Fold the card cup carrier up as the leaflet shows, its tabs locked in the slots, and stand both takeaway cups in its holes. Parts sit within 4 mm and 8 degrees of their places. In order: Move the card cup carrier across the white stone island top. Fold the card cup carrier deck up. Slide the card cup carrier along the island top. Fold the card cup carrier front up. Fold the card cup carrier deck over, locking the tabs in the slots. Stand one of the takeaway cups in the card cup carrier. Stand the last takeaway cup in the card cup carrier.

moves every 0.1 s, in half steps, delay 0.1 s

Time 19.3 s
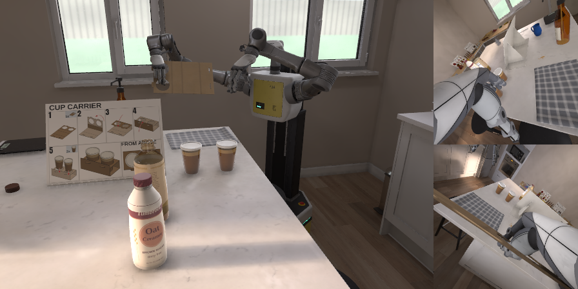C520 R422573695500600500523500403000t519553631i528556636m505540628r489547560e445565788 L521566616500600500568500573104t509510633i525388635m506387635r489387631e617557620

R507496499t506524487 B496519498
Rt506524486 B494527497
Rt506524486i490473486 B493534496
Rt507524486 B491541495
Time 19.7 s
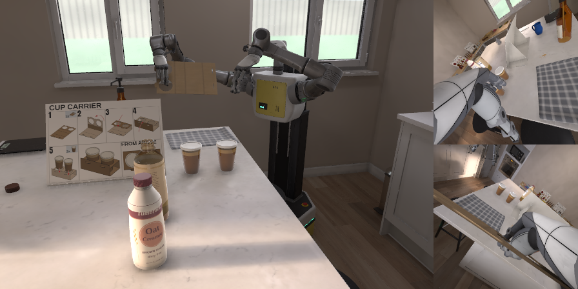C520 R428574692501600500522499403000t519553631i528556636m505540628r489547560e452565785 L526566612500600500569500573104t509510633i525388635m506387635r489387631e623557616

Rt507524487 B490548495
Rt507524487 B489554495
Rt507524487 B488558494
Rt507524486i490472486 B487562493
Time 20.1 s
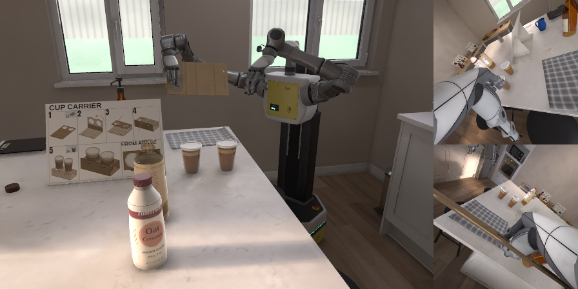C520 R444574684501600499521499402000t519553631i528556636m505540628r489547560e469565777 L541566603500600500570500571104t509510633i525388635m506387635r489387631e638557605

Rt507524486 B486566493
Rt507524486 B486569493
Rt508525486 B486570493
Rt508525486 B485571493
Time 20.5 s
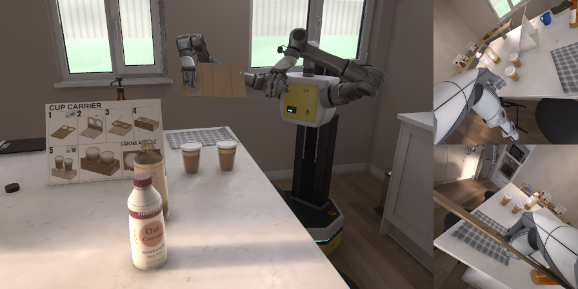C520 R467573672501600500519499402000t519553631i527556636m505540628r489547560e494565764 L562566589500600500571500570104t509510633i525388635m506387635r489387631e659557590

Rt508525486 B485571492
Rt508525486 B486570492
Rt508525486 B486568493
Rt508525486 B486565494
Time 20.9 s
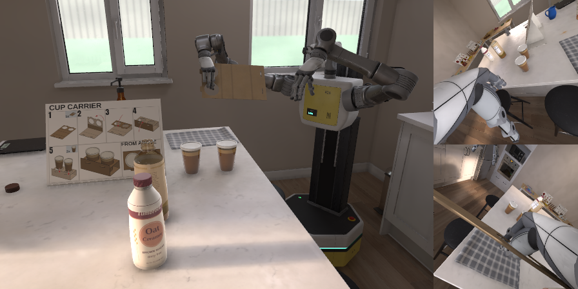C520 R491573659500600500517500401000t519553631i527556636m505540628r489547560e520565750 L584566573500600500573500568104t509510633i525388635m506387635r489387631e681557572

Rt508525485 B487561494
Rt509525485 B488556494
Rt509525485 B489551494
Rt509525485 B491545495
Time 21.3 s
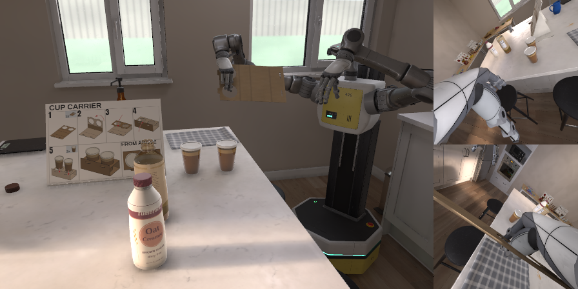C520 R512573646500600500515500401000t519553631i527556636m505540628r489547560e543565738 L604566559500600500574500567104t509510633i525388635m506387635r489387631e700557556

Rt509525485 B492539496
Rt509525485 B493532497
Rt509525485m500498499 B495524498
Rt509525485 B497517498
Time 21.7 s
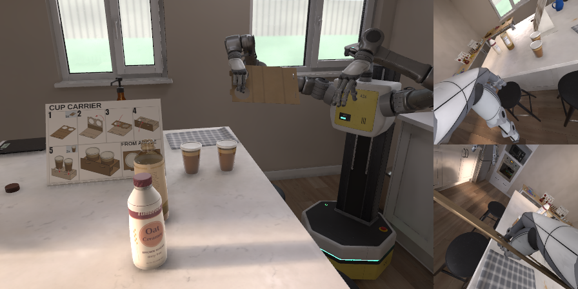C520 R525573638500600500513500401000t519553631i527556636m505540628r489547560e557565729 L616567549500600500575500566104t509510633i525388635m506387635r489387631e712557546

Rt509525486 B498508499
Rt509525485
Rt510525485
Rt510525485
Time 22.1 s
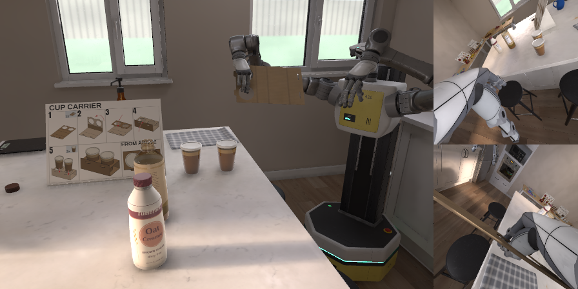C520 R529573636500600500513500401000t519553631i527556636m505540628r489547560e561565727 L619567547500600500575500566104t509510633i525388635m506387635r489387631e716557543

Rt510525485
Rt510525485
Rt510525485
Rt510525485
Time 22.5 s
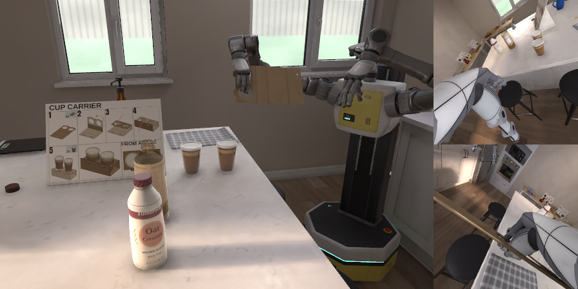C520 R529573636500600500513500401000t519553631i527556636m505540628r489547560e561565727 L619566548500600500575500566104t509510633i525388635m506387635r489387631e716557543

Rt510525485
Rt510525485
Rt510525485
Rt510525485
Rt510525485 B503503500
Rt510525485 B509507499
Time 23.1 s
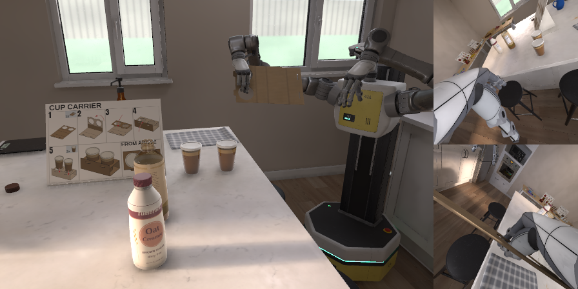C520 R529573636500600500513500401000t519553631i527556636m505540628r489547560e561565727 L619566548500600500575500566104t509510633i525388635m506387635r489387631e716557543

Rt510525485 B515512498
Rt511525485m499497498 B521517497
Rt511525485 B526522496
Rt511525485m500498499 B531526495
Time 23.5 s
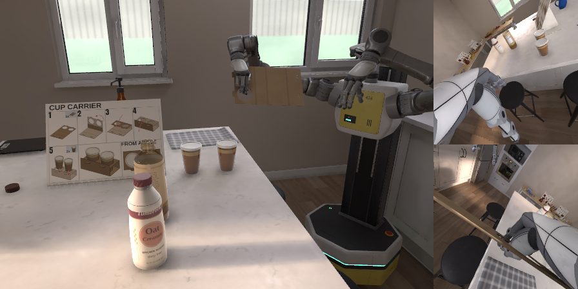C520 R526574628500600499512499401000t519553631i527556636m505540628r489547560e560565720 L616566539500600500576500565104t509510633i525388635m506387635r489387631e713557536

Rt511526485m500497499 B536530495
Rt511519490i492477489m500501501 B541533495
Rt510517492i492478490 B544536494
Rt510517492 B548539493
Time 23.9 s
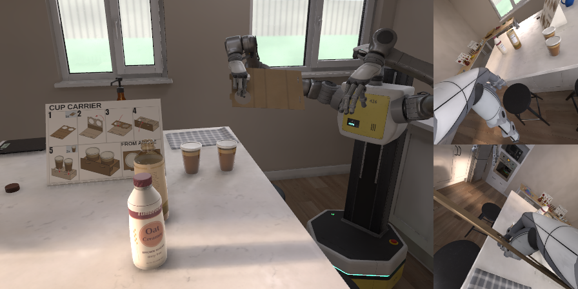C520 R522573611500600499511499401000t519553631i527556636m505540629r489547560e557565703 L611566520500600500577500564104t509510633i525388635m506387635r489387631e708557516

Rt510517491m500501500 B551542493
Rt511518491 B554544493
Rt511518491 B555545492
Rt510517491 B556545492
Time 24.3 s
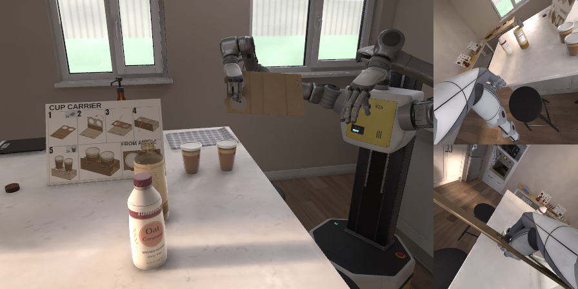C520 R516573587500600500509500400000t519552631i528556636m505541629r489547560e553565679 L602566494500600500578500562104t509510633i525388635m506387635r489387631e700557489

Rt510517491 B557546492
Rt510517491 B556546492
Rt510517492 B555545492
Rt510517492 B553543493
